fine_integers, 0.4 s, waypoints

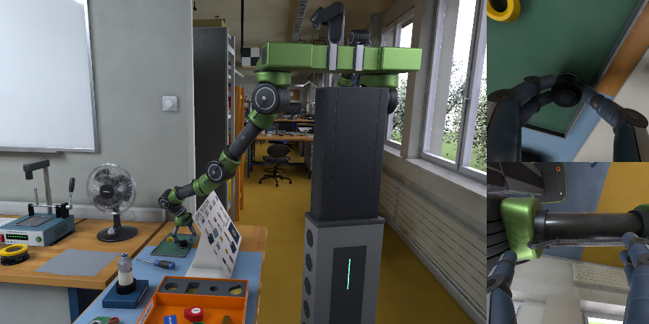R 236 -244 1625, 0 0 -100, 100 0 0, 126, tips 0 -75 146, 12 74 147, -12 74 147. L 405 564 872, 0 0 -100, -4 -100 0, 28, tips 0 23 145, 12 -22 146, -12 -23 146. Base. Camera -1138 555 1558, 97 -18 -18, -18 -98 1
23574,-24416,162538,-22212,-22216,43,12610,0,-7482,14560,1152,7365,14673,-1152,7365,14673,40501,56361,87186,-31371,600,20,2807,0,2251,14474,1151,-2214,14606,-1152,-2317,14642,0,0,0

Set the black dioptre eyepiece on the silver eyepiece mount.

23577,-24389,162543,-22216,-22216,39,12610,0,-7450,14574,1151,7360,14675,-1151,7360,14675,40276,56541,90471,-31310,189,-180,1334,0,857,13980,1151,-1195,14283,-1152,-1038,14253,3,0,1
